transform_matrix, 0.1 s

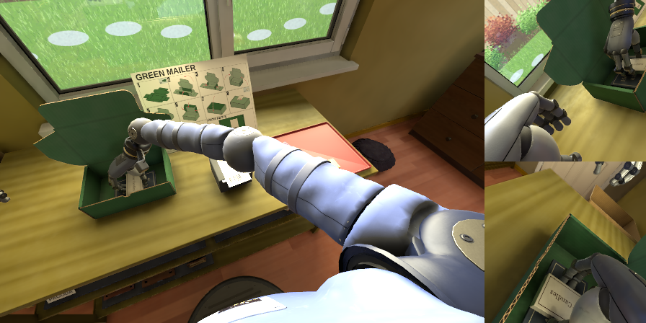R 566 200 32, 0 1 -100, -1 100 1, 46, tips 15 14 124, 24 75 125, 6 76 125, -10 42 56, -22 42 51. L 512 470 154, 18 -11 -98, -85 48 -21, 40, tips 15 -19 125, 21 -74 126, 4 -74 126, -13 -75 121, -28 -76 110. Base. Head -20 52. Camera 121 -25 588, 58 -21 -78, -34 -94 0
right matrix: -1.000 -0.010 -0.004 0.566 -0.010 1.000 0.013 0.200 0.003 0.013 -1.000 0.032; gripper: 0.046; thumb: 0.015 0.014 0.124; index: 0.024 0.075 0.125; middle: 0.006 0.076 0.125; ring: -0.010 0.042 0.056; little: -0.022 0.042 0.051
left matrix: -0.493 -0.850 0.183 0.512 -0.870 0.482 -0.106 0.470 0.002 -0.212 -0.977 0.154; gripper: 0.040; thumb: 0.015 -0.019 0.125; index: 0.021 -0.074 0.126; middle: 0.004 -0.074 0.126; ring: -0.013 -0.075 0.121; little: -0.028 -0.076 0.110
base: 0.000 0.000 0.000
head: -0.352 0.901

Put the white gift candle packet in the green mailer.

right matrix: -1.000 -0.011 -0.002 0.565 -0.011 1.000 0.013 0.200 0.002 0.013 -1.000 0.027; gripper: 0.032; thumb: 0.016 0.023 0.124; index: 0.024 0.071 0.124; middle: 0.006 0.072 0.124; ring: -0.011 0.042 0.057
left matrix: -0.493 -0.850 0.184 0.512 -0.870 0.482 -0.106 0.470 0.001 -0.212 -0.977 0.154; middle: 0.004 -0.075 0.126; little: -0.028 -0.077 0.110
